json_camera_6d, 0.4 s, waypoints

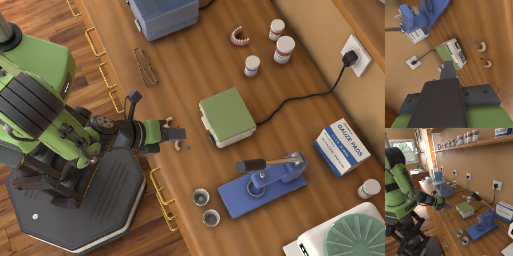R -31 16 1103, 75 1 66, -64 23 73, 0. Camera 2010, -1 -38 -93
{"arm": {"position": [-0.031, 0.016, 1.103], "rotation": [0.148, 0.972, -0.180, -0.642, 0.233, 0.731], "gripper": 0.000}}

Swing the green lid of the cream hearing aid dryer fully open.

{"arm": {"position": [-0.029, 0.000, 1.170], "rotation": [0.403, 0.846, -0.350, -0.648, 0.534, 0.543], "gripper": 0.000}}
